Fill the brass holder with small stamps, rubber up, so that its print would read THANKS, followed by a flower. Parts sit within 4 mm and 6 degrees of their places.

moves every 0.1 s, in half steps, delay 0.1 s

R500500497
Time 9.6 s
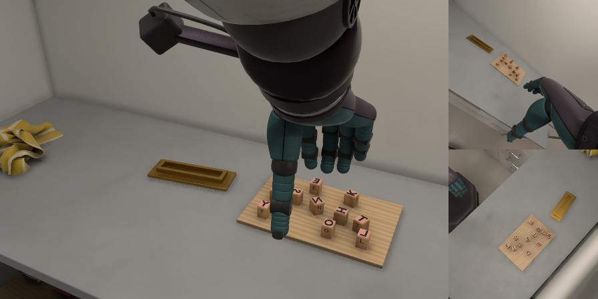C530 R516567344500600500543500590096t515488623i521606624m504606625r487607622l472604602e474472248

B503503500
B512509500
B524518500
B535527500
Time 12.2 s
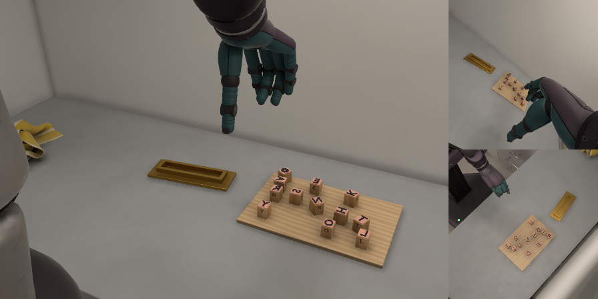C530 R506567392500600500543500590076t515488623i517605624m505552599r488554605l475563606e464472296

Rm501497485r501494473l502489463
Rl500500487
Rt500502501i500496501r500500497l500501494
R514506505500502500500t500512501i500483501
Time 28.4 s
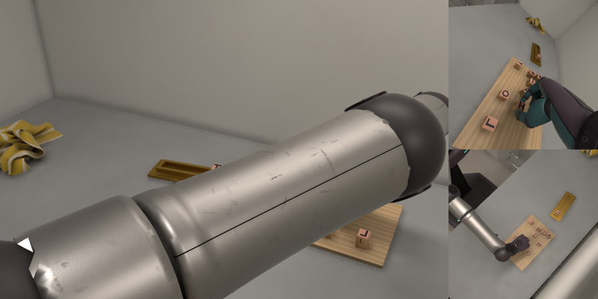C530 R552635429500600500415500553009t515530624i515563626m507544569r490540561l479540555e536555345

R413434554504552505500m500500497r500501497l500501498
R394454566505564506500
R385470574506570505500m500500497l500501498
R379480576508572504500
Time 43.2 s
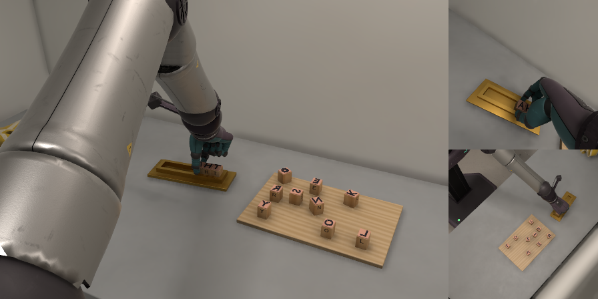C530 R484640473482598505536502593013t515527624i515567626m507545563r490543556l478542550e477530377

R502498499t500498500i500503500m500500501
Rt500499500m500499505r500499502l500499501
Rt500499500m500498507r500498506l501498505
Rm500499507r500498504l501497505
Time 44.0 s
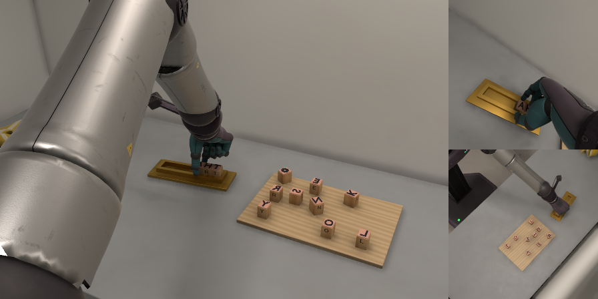C530 R484640473482598505536502593017t515524624i515570626m507543573r490540565l479539557e477530378

R500488497l500500502
R502474496r500500501
R508458494500498500500
R528438481500492497500
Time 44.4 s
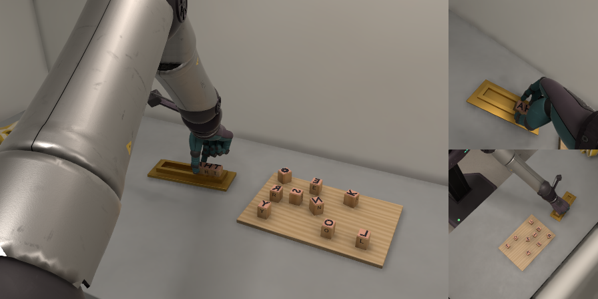C530 R484637473482598505536502593017t515524624i515570626m506543574r490540566l478539559e477528377

R553430464499484496500e558446463
R581432448500474493500
R601444435498468491500
R613460428497464490500
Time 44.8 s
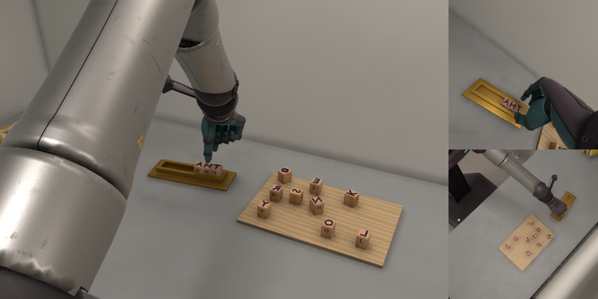C530 R495627466485599503524501597017t515524624i515570626m506543574r490540566l478539559e490519369

R619474426499462488500
R621486422500460490500
R621494422501460489500
R623502420501460489500
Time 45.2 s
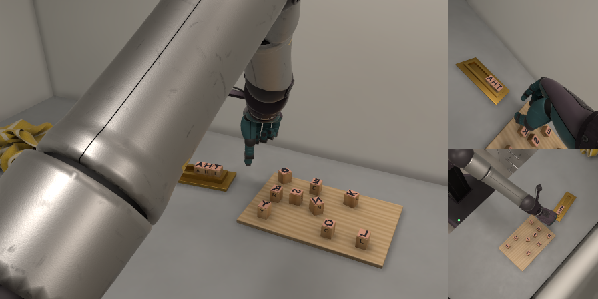C530 R515623454491600500503501600017t515524624i515570626m506543574r490540566l478539559e512518357

R620510423501462489500
R612516429501464492500
R598520434501468492500
R577520449502474493500
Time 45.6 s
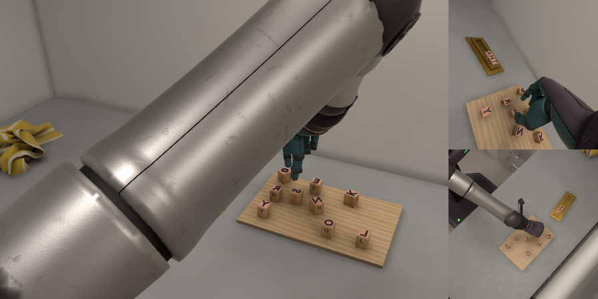C530 R532625444497600499484500599017t515524624i515570626m506543574r490540566l478539559e525523347

R556518462501482494500
R534512476500488497500
R521508484
hold
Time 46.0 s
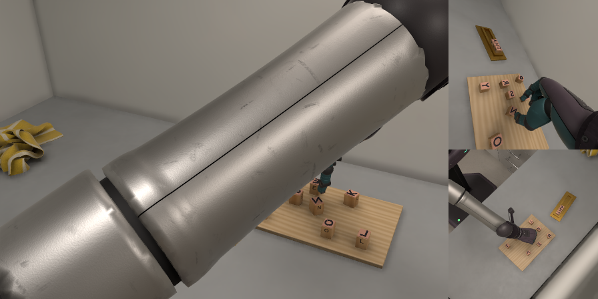C530 R542628438500600500474500597017t515524624i515570626m506543574r490540566l478539559e533529340

hold
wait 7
R497498500
hold
hold
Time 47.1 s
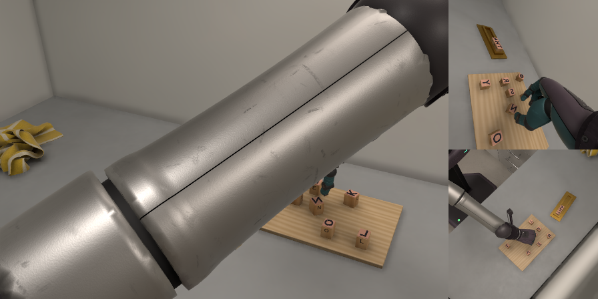C530 R542629437500600500473500596017t515524624i515570626m506543574r490540566l478539559e534530339

R497514500502498499500
R497530500
R497546500
R497550500t500504500i500493499
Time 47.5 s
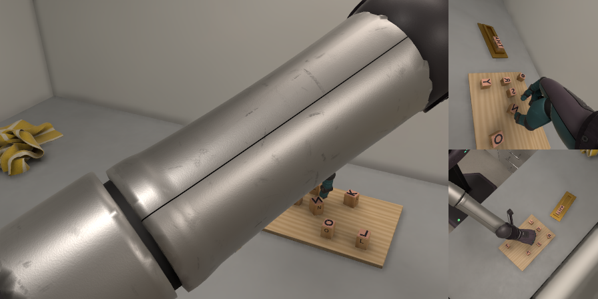C530 R542632438500600500473500596017t515524624i515570626m506543574r490540566l478539559e535533340

R497542500
R497532500
R499518498t500503500i500496500
Rt500503500i500496500
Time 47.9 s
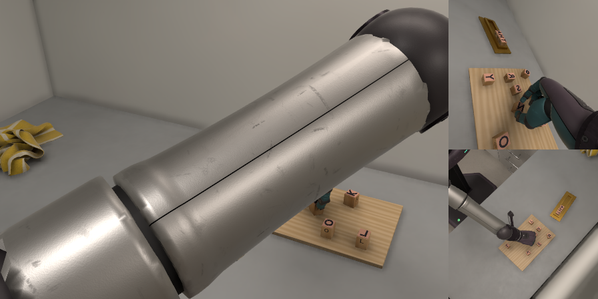C530 R542639438500600500473500596011t515528624i515564625m506543574r490540566l478539559e535537341

Rt500501500i500499500
Rt501505499i501495498m500501498r500501498l501500499
Rt500507498i501493497m501500497r500500497l501500497
Ri501493498
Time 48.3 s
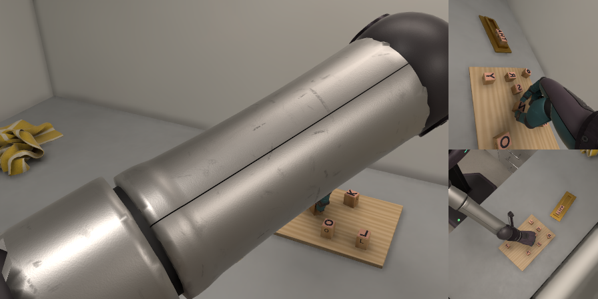C530 R542639438500600500473500596010t515528624i516563625m506544573r490540565l479539558e535537341

R499486498t501509498i501492498m500500497r500500497
R499466498m500500497r500500497l500500498
R486442505500504500500t501508498m500500497l501500498
R462422519503510500500m500500497r500500497l501501498
